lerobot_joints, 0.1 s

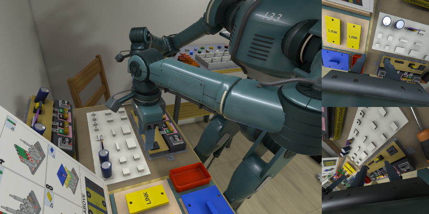R joints 33 41 -33 117 -111 87 -99, 429 -138 126, 16 47 -87, -49 -73 -48, 52. L joints 87 30 -92 94 -93 87 -116, 474 108 140, -1 0 -100, 0 -100 0, 52. Torso joints 429. Base. Camera 609 520 534, -32 -76 -56, -94 35 6
{"right_j1.pos": 32.6, "right_j2.pos": 41.5, "right_j3.pos": -33.0, "right_j4.pos": 116.8, "right_j5.pos": -111.5, "right_j6.pos": 87.1, "right_j7.pos": -98.7, "right_grip.pos": 47, "left_j1.pos": 86.9, "left_j2.pos": 30.3, "left_j3.pos": -92.3, "left_j4.pos": 94.3, "left_j5.pos": -92.6, "left_j6.pos": 86.7, "left_j7.pos": -116.1, "left_grip.pos": 48, "t1.pos": 428.8, "forward.pos": 0.0, "left.pos": 0.0, "turn_left.pos": 0.0}

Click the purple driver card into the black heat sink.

{"right_j1.pos": 26.9, "right_j2.pos": 44.0, "right_j3.pos": -27.9, "right_j4.pos": 119.1, "right_j5.pos": -110.2, "right_j6.pos": 81.1, "right_j7.pos": -95.1, "right_grip.pos": 47, "left_j1.pos": 85.1, "left_j2.pos": 21.1, "left_j3.pos": -92.7, "left_j4.pos": 81.8, "left_j5.pos": -93.8, "left_j6.pos": 85.0, "left_j7.pos": -119.3, "left_grip.pos": 48, "t1.pos": 428.8, "forward.pos": -0.2, "left.pos": -0.1, "turn_left.pos": 0.0}
